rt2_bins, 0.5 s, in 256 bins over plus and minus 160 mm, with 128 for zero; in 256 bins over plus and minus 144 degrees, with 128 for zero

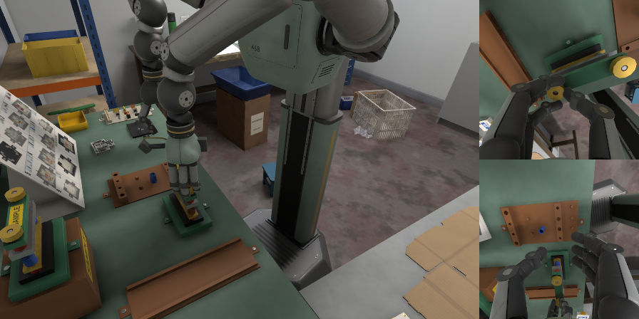R 422 -145 185, 0 0 -100, -98 22 0, 39, tips 0 -29 145, 23 28 147, 0 28 147, -23 28 147. L 488 81 139, 2 4 -100, -64 -76 -4, 21, tips 0 14 142, 23 -1 139, 0 -24 148, -23 0 139. Base. Camera 750 565 600, -54 -61 -58, -75 66 0

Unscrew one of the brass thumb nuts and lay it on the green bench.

0 128 128 128 128 128 128 177 128 128 128 128 128 128 128 128 128 128 128 128 128 129 129 128 127 185 240 128 144 137 128 120 131 128 118 133 128 119 131 128 128 128
